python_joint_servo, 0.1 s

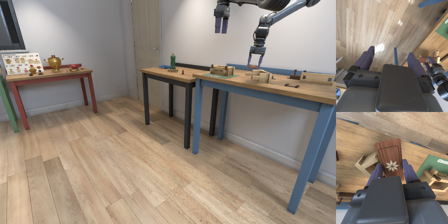R joints 6 56 -45 97 -50 -38 -5, 317 -343 984, 9 2 -100, 97 21 9, 58. L joints 23 -8 -40 88 23 -112 19, 462 -34 1194, 0 0 -100, 0 -100 0, 94. Torso joints 757. Base. Camera 63 1051 1148, 54 -75 -37, -82 -58 -1
right.servo_j([0.107, 0.976, -0.793, 1.701, -0.872, -0.663, -0.084])
right.gripper.move(0.058)
left.servo_j([0.397, -0.147, -0.704, 1.537, 0.394, -1.961, 0.337])
left.gripper.move(0.094)
torso.move(0.757)
base.move(0.000, 0.000, 0.000)

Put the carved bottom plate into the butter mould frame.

right.servo_j([0.272, 0.880, -0.840, 1.502, -0.991, -0.622, -0.299])
right.gripper.move(0.048)
left.servo_j([0.396, -0.147, -0.704, 1.538, 0.394, -1.961, 0.336])
